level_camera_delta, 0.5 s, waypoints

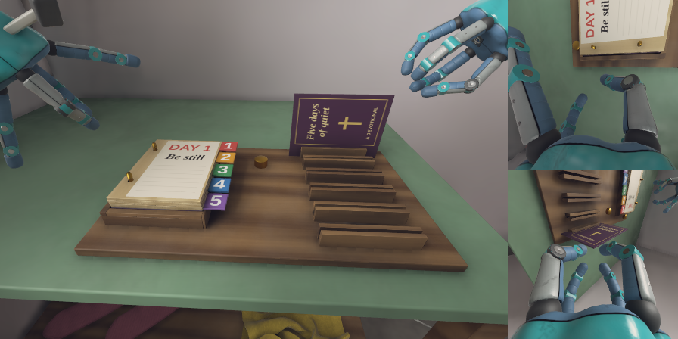R 240 87 368, -74 67 3, -44 -52 73, 29, tips 0 -21 123, 21 0 123, 0 21 123, -21 0 123. L -225 121 312, 38 86 34, 62 3 -78, 31, tips 0 23 123, 96 0 108, 0 -22 123, -96 0 108. Base. Head 12 34. Camera 233, 0 55 83, 100 0 0

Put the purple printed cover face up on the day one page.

R485510501501500499491t500504498i494500497m500493497r508500497 L500500500500500500501t500500500i501500500m500500500r499500500 B500500500
